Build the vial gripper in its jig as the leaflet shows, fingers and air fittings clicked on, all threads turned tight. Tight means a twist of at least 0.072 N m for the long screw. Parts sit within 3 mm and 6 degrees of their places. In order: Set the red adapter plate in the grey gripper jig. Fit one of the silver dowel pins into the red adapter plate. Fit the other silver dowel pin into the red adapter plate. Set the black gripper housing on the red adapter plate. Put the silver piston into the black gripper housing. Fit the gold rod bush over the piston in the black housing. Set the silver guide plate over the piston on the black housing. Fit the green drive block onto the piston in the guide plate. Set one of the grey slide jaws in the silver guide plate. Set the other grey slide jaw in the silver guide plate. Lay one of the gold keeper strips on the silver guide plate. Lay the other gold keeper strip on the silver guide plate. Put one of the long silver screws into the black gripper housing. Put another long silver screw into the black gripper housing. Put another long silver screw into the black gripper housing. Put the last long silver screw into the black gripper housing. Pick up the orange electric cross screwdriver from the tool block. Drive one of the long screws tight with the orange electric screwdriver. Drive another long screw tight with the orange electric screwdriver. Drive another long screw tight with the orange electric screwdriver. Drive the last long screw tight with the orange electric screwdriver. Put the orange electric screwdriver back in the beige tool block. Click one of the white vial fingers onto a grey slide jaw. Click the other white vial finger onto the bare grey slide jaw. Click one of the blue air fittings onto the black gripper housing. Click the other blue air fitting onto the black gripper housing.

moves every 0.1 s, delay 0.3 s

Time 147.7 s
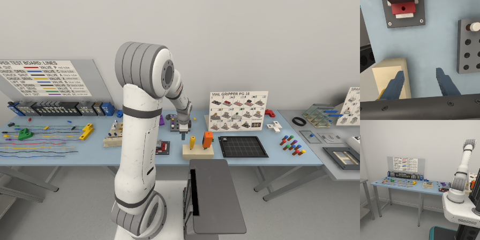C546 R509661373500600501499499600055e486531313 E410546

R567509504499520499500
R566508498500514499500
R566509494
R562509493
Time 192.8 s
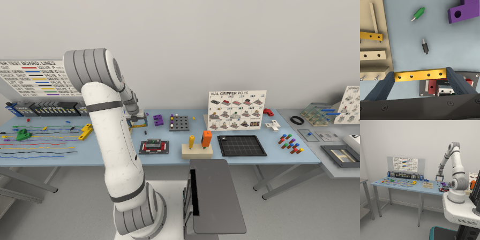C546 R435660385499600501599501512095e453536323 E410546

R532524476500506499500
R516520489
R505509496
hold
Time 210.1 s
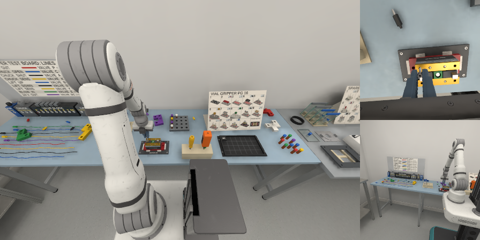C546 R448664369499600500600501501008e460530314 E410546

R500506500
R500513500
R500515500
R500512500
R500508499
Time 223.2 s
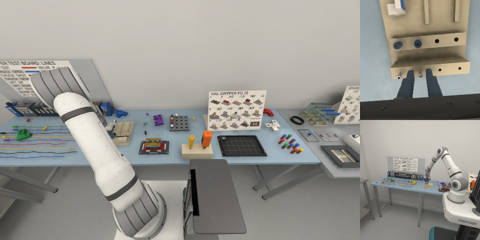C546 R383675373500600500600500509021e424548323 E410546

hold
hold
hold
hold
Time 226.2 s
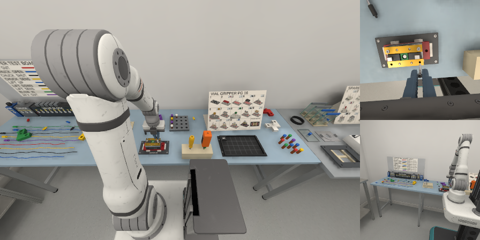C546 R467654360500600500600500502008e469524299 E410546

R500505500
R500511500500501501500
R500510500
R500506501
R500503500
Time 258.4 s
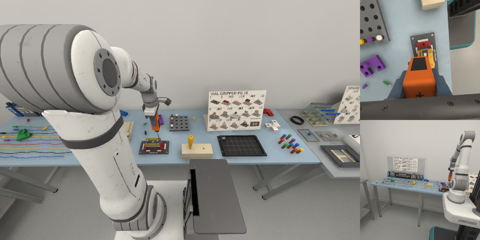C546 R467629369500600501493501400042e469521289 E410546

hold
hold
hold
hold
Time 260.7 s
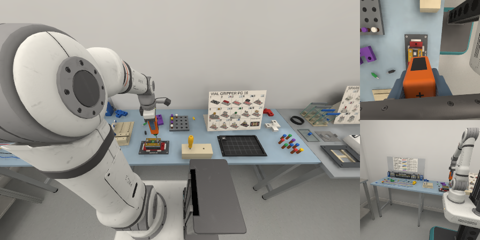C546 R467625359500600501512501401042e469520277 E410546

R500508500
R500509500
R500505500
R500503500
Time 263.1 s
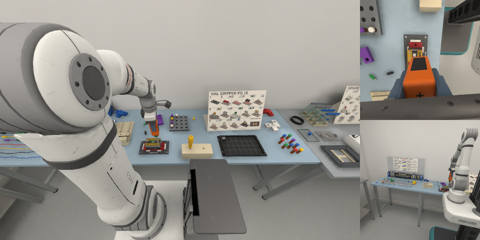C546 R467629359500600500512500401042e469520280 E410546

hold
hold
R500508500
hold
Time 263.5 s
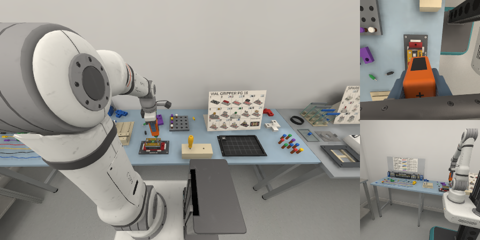C546 R467629359500600501512501401042e469520280 E410546

hold
hold
hold
hold
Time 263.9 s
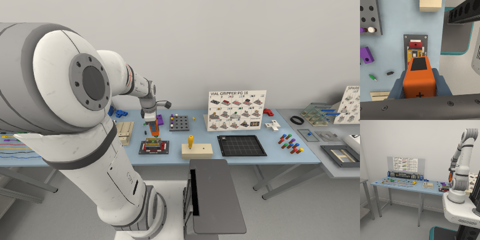C546 R467629359500600501512501401042e469520281 E410546

hold
hold
hold
hold
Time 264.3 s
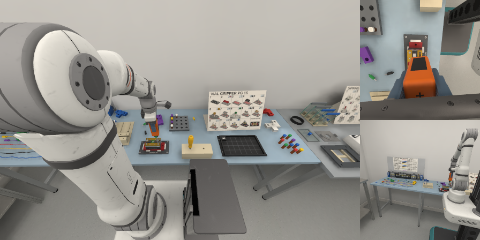C546 R467629359500600501512501401042e469520281 E410546

hold
hold
hold
hold
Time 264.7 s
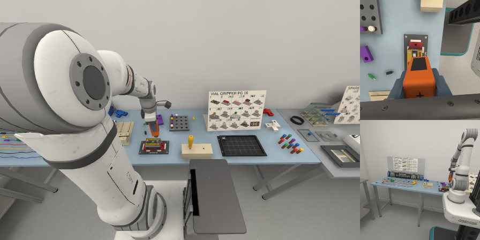C546 R467629359500600501514501401042e469520281 E410546

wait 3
R500501501500497500500
R500497500500491500500
R500492500500487500500
R500486500501487500500
R500481500500492500500
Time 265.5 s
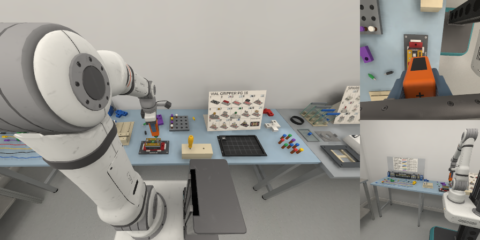C546 R467629359500600501515501401042e469520280 E410546

R497479500500497500500
R485486500
R471494500
R462499500
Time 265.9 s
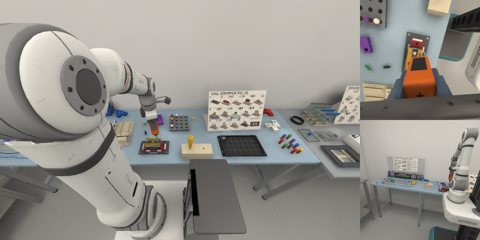C546 R467624359500600501530501405042e469520276 E410546

R463500500
R471505500
R479510500
R489509500
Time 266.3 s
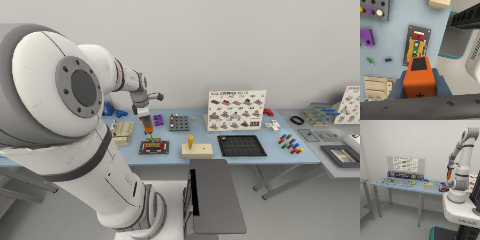C546 R458621359500600501530501405042e468520276 E410546

R496504500
hold
R500500500
hold
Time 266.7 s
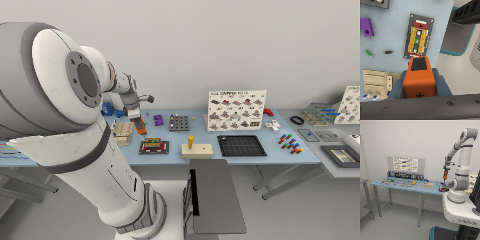C546 R448624359500600501530501405042e467520279 E410546

hold
hold
R500504500
R499508499
R499508499
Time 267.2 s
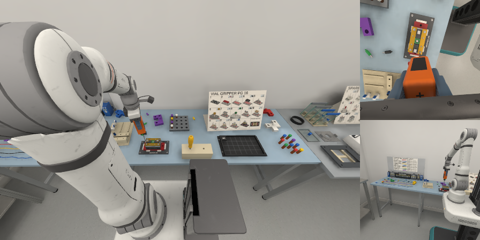C546 R448625359500600501530501405042e467520279 E410546

R500505500
R500504500
R500504500
R500505500
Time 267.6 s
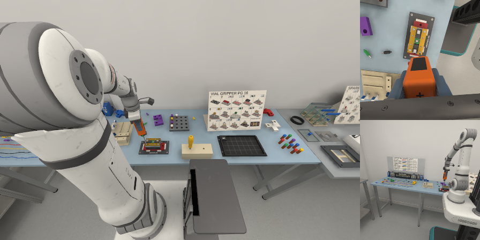C546 R448628359500600501530501405042e466520281 E410546

R500507500
hold
hold
hold
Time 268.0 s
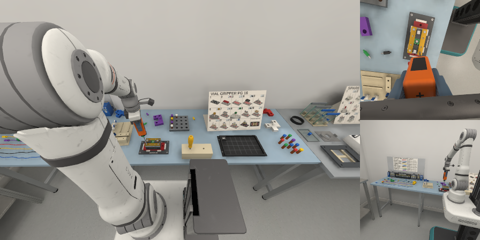C546 R448628359500600501530501405042e466520282 E410546

R500507500
hold
hold
R499507500
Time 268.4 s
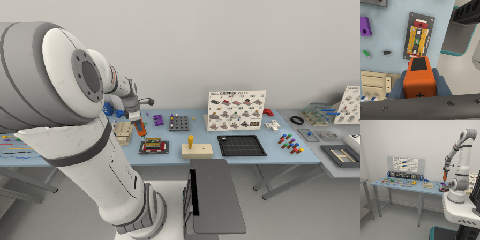C546 R448628359500600501530501405042e466520282 E410546

hold
R500507500
R500508500
hold
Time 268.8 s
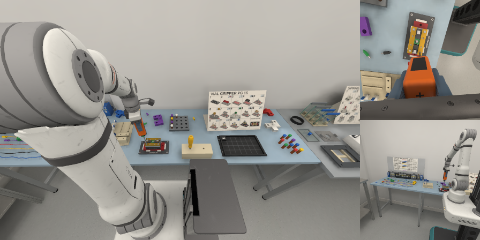C546 R448628359500600501530501405042e466520282 E410546

hold
hold
hold
hold
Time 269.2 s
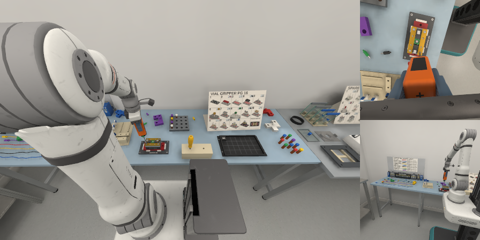C546 R448629359500600501530501405042e466520282 E410546

hold
R500507500
hold
R500508500
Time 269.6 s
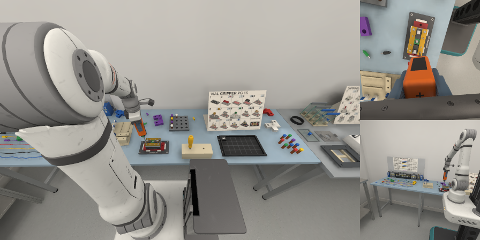C546 R448629359500600501530501405042e466520282 E410546

hold
hold
hold
hold
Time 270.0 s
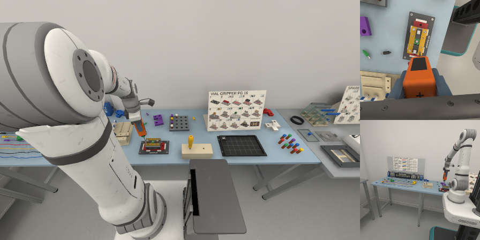C546 R448629359500600500530501405042e466520282 E410546

hold
hold
hold
hold
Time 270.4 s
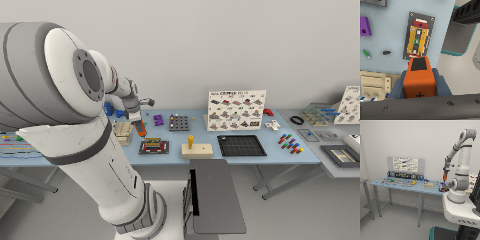C546 R448629359500600500530501405042e466520282 E410546

hold
hold
hold
hold
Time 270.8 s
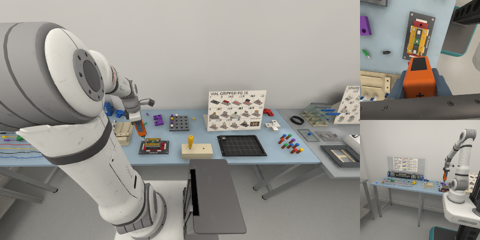C546 R448629359500600500531501405042e466520282 E410546

hold
hold
hold
hold
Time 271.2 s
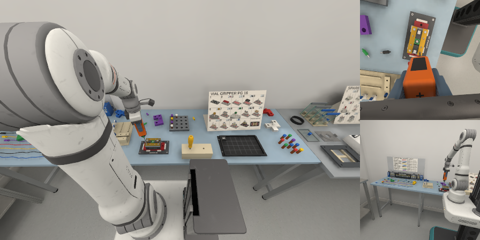C546 R448629359500600500532501405042e466520283 E410546

hold
R500501500500496500500
R500496500500491500500
R500491500500488500500
R500486499501488500500
R500482499501492500500
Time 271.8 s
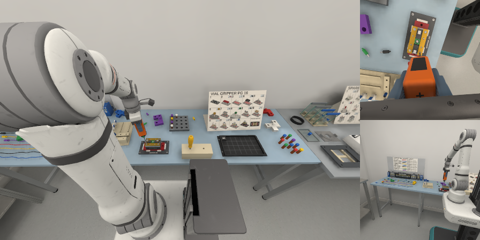C546 R448629359500600500535500406042e466520282 E410546

R504480500500497500500
R527483503499505500500
R553489505500512500500
R569494506500516500500
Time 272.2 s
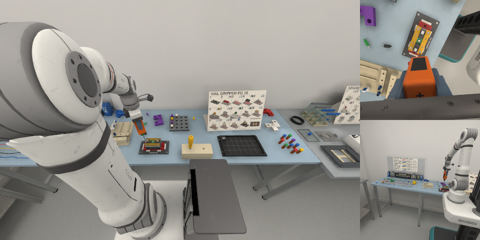C546 R448624359500600501548501412042e467520279 E410546

R572495506500517500500
R571495506500517499500
R571495506500517499500
R571495505500516499500
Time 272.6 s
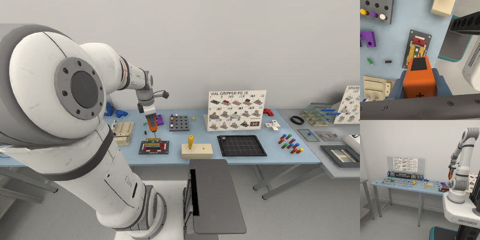C546 R469620361499600501533501406042e469520276 E410546

R571495504500516499500
R572497501500512499500
R571499496500507499500
R568505486500503500500
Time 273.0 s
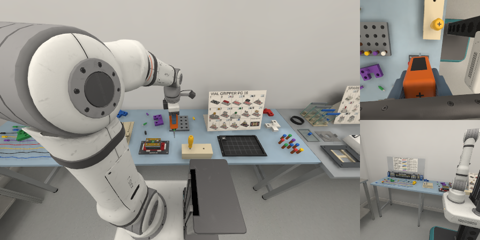C546 R497618363499600501511501401042e472520281 E410546

R563512476
R553518473
R542519476
R524514486
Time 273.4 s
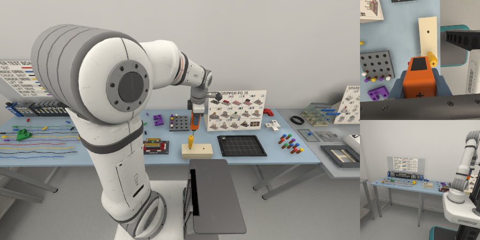C546 R525619360499600501501501400042e479522287 E410546

R509507494
hold
hold
hold
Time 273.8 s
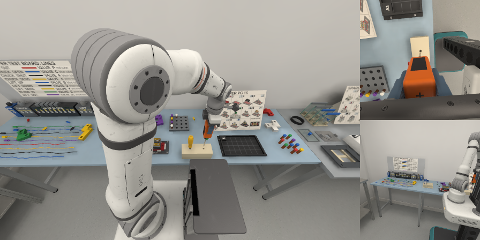C546 R540625353499600501501501400042e486523289 E410546

R500507500
R500514500
R500515500
R501509501
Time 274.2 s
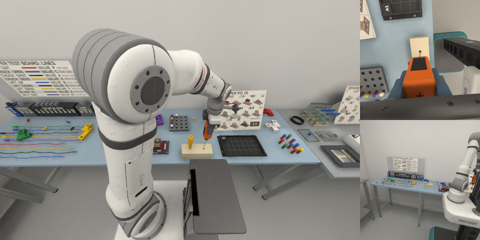C546 R540626352500600501501501400042e486523289 E410546

R500507500
R500507500
hold
hold
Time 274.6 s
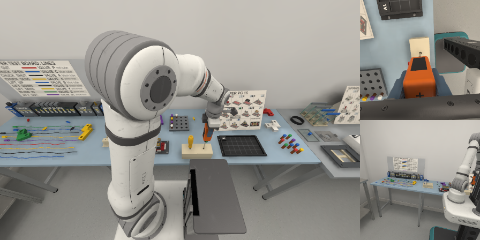C546 R540632353500600501501501400042e489524292 E410546

hold
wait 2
R499511500
R499523500
R500531500
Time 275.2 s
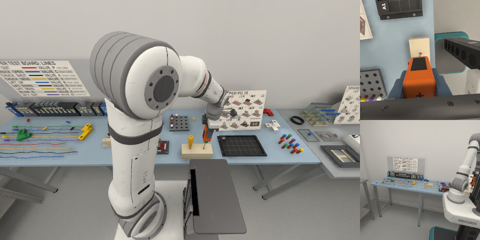C546 R540633353500600501501501400042e489524292 E410546

R500528500
R500519500
R500510500
hold
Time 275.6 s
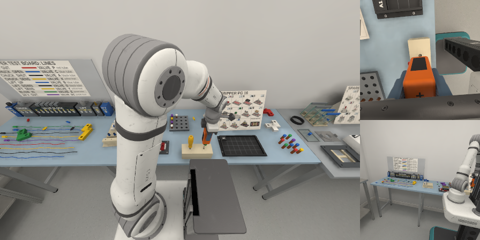C546 R540641352500600501501501400042e492526295 E410546

hold
hold
R500500500500500499514
hold
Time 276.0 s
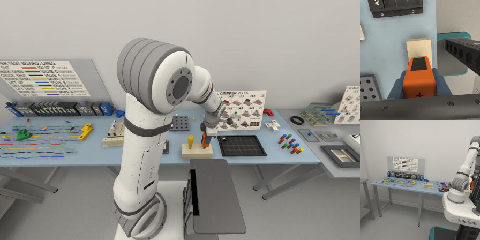C546 R540647353500600501501501400042e494527298 E410546

hold
hold
R499494500
R499483500
R500474500
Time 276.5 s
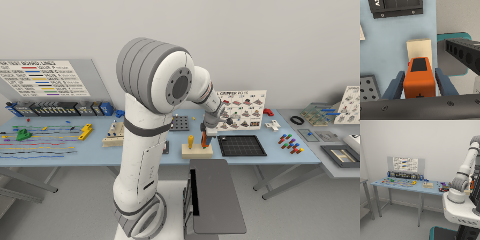C546 R540647353501600501501501400056e494527298 E410546

R500471499
R496471501
R488469504
R472473510500500500472
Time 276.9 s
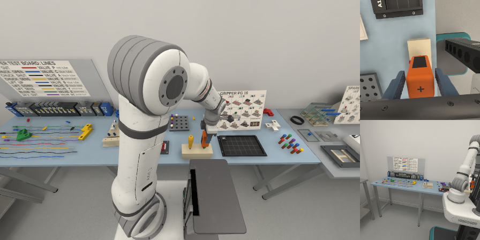C546 R540641353501600501501501400056e492526295 E410546

R454481518
R440491523500499500500
R435497524
R435500523500499501500
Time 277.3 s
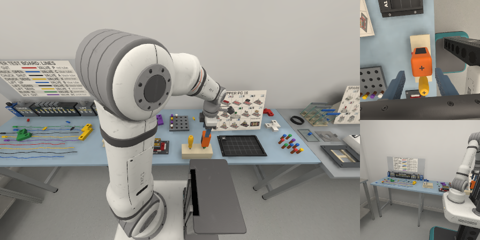C546 R535629354501600501501501400056e485523290 E410546

R435500524
R435500525
R435500525
R435501525500499501500
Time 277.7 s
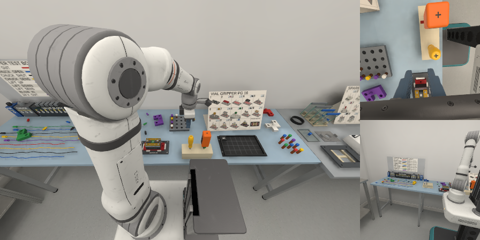C546 R510627363501600501502501400028e477522288 E410546

R435501525
R434501525
R434500525501499500500
R435500524
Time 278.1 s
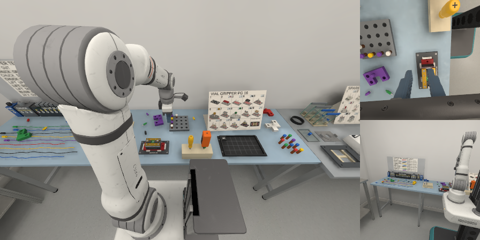C546 R480627374500600500503500400028e471522294 E410546

R435500524500499501500
R435501525
R434501526500499501500
R434501526
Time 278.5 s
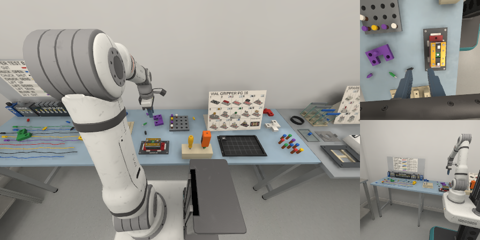C546 R454627383501600501504501400028e464525302 E410546

R435501525
R435501525
R435501525
R434501525500499500500
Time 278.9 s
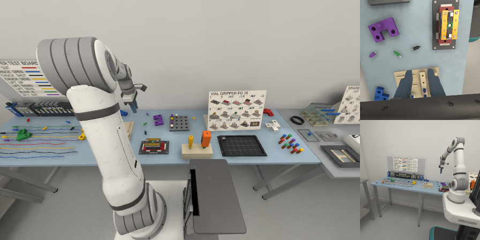C546 R431626392500600500505500400028e456529311 E410546

R435500525
R435503525501499501500
R437509524501499501500
R442522522
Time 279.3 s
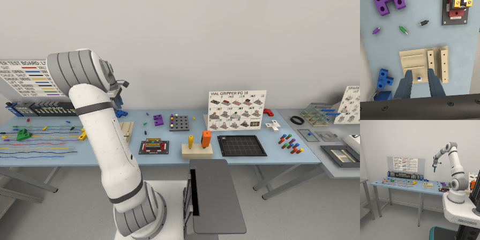C546 R404627402501600500506500400028e443538322 E410546

R451538519
R466553513500499501500
R482563508
R494567503
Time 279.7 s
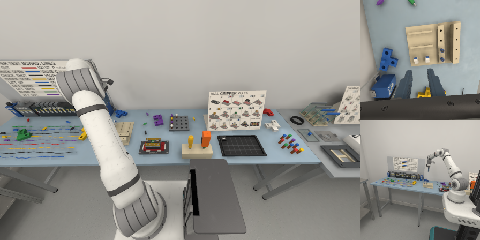C546 R379630411500600501507501400028e428554334 E410546

R499569501500499500500
R500554500
R500529500
R500506500501500501500
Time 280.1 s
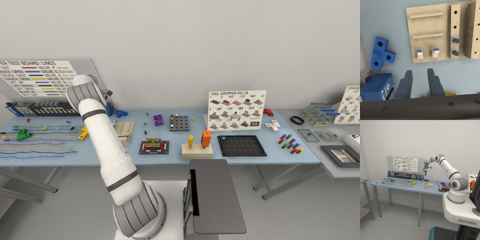C546 R369654414500600500508500400028e420569341 E410546

hold
hold
R500513500
R499526499
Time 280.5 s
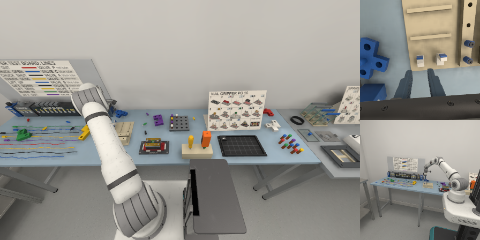C546 R369668414500600501509501400028e419574343 E410546

R499534499
R499532500
R500526500
R500520500
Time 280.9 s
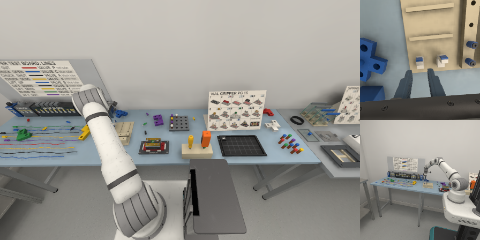C546 R369673414500600501509501400028e418576344 E410546

R500511500
R501505500
hold
R500500500
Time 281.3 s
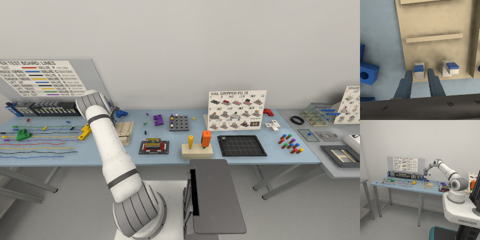C546 R369685414500600501509501400028e416582346 E410546

R500500500500500500472
hold
hold
hold
hold
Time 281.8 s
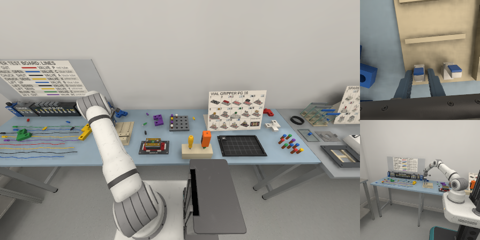C546 R369686414500600501509501400028e416583346 E410546

hold
hold
hold
hold
